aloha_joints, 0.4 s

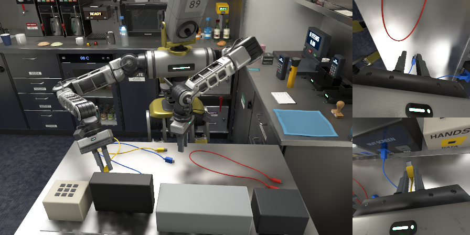R joints 33 72 -31 112 -106 61 -148, 493 -316 66, 56 27 -78, 7 -96 -29, 15. L joints 117 0 -119 85 122 -67 130, 423 -43 76, 0 0 -100, 85 -52 0, 26. Torso joints 390. Base. Camera 1204 -165 676, -85 11 -52, 13 99 -1
[2.036, 0.006, -2.078, 1.489, 2.124, -1.164, 2.269, 0.23, 0.583, 1.251, -0.535, 1.953, -1.848, 1.063, -2.577, 0.13, 0.390, 0.000, 0.000, 0.000]

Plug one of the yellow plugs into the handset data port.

[2.037, 0.006, -2.078, 1.490, 2.123, -1.163, 2.269, 0.23, 0.608, 1.248, -0.552, 1.940, -1.936, 1.108, -2.526, 0.00, 0.390, 0.000, 0.000, 0.000]
